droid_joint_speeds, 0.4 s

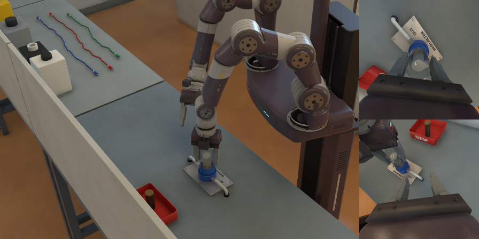R joints -1 -3 66 102 108 42 19, 397 -44 960, 38 64 -67, 86 -51 0, 54. L joints -15 19 38 102 0 20 73, 384 102 909, 1 0 -100, -85 53 -1, 58. Torso joints 743. Base. Camera 759 1354 2082, -18 -78 -60, -96 27 -7

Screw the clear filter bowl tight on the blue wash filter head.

[0.00, 0.00, 0.00, 0.00, 0.00, 0.00, 0.00, 0.42, 0.00, 0.01, -0.01, -0.01, 0.00, 0.01, 0.02, 0.56, 0.000, 0.000, 0.000, 0.000]
